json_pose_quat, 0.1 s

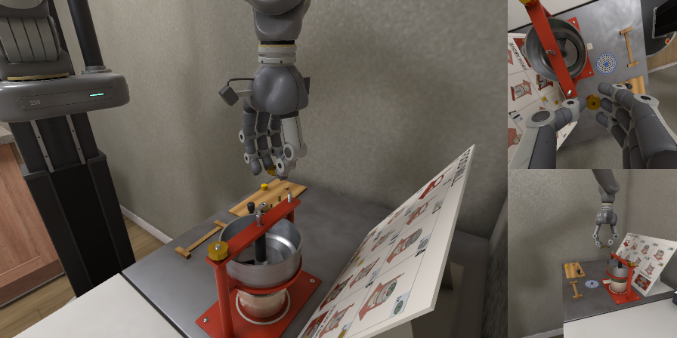R 616 262 228, -5 1 -100, -98 21 5, 23, tips 0 -22 176, 30 18 178, 0 24 179, -30 19 177. Base. Camera 943 -73 426, -69 59 -41, 67 74 -5
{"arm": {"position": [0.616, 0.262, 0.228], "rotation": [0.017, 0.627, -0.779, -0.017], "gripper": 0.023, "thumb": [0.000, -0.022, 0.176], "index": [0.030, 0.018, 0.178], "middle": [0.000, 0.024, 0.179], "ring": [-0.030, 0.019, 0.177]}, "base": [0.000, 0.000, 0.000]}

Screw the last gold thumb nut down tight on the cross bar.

{"arm": {"position": [0.651, 0.253, 0.232], "rotation": [0.018, 0.670, -0.742, -0.016], "gripper": 0.008, "thumb": [0.000, -0.019, 0.175], "middle": [0.000, 0.019, 0.177]}}
